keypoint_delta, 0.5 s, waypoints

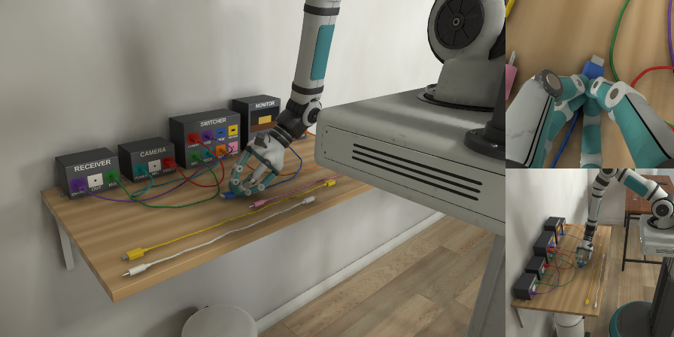R -32 397 846, -63 71 -31, -23 21 95, 6, tips 0 -13 147, 5 -3 147, 8 9 147, -2 7 147, -9 -5 147. Base. Camera 1336, 0 38 93, 100 -1 0

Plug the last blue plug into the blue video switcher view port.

R500475500500501505502498494t500511495i485506491m490488492r507486491l513506492
